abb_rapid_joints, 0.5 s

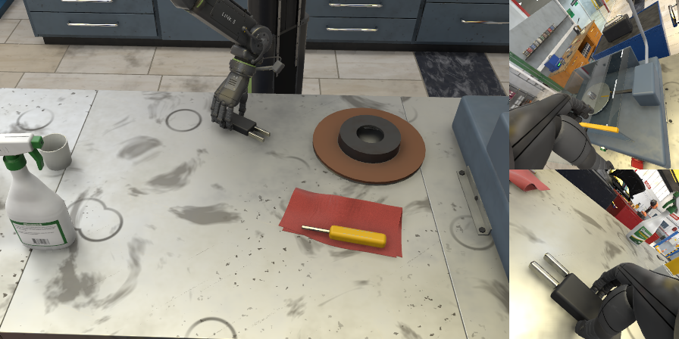R joints 27 89 -100 132 6 -80 159, 181 -434 15, 0 -1 -100, 22 -97 1, 38, tips 12 12 105, 17 63 105, 3 63 105, -11 62 102, -23 75 91. L joints 123 11 -110 86 87 -69 77, 568 -30 399, 0 0 -100, -100 0 0, 81, tips 13 10 103, 18 -89 104, 3 -90 105, -11 -90 102, -24 -88 86. Torso joints 867. Camera 939 -1079 827, -52 49 -70, 68 73 0
T_ROB_R: MoveAbsJ [26.8,89.1,-100.3,132.2,5.7,-79.8,159.0], vmax, fine, tool0;
T_ROB_R: g_MoveTo 37.7;
T_ROB_R: Set_thumb [12.5,12.3,104.8];
T_ROB_R: Set_index [17.5,62.6,105.4];
T_ROB_R: Set_middle [3.3,62.6,105.5];
T_ROB_R: Set_ring [-10.5,62.3,102.1];
T_ROB_R: Set_little [-23.5,74.6,91.4];
T_ROB_L: MoveAbsJ [123.2,11.0,-110.2,86.3,87.4,-68.9,76.5], vmax, fine, tool0;
T_ROB_L: g_MoveTo 80.6;
T_ROB_L: Set_thumb [12.6,10.3,103.3];
T_ROB_L: Set_index [17.7,-89.0,104.2];
T_ROB_L: Set_middle [3.3,-89.5,105.2];
T_ROB_L: Set_ring [-10.5,-90.1,102.1];
T_ROB_L: Set_little [-23.7,-87.9,85.7];
Set_torso [867.0];

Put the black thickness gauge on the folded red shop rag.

T_ROB_R: g_MoveTo 20.2;
T_ROB_R: Set_thumb [14.4,38.1,98.2];
T_ROB_R: Set_index [17.5,50.5,102.4];
T_ROB_R: Set_middle [3.2,57.4,103.5];
T_ROB_R: Set_ring [-10.6,58.4,101.8];
T_ROB_R: Set_little [-23.4,71.8,92.4];
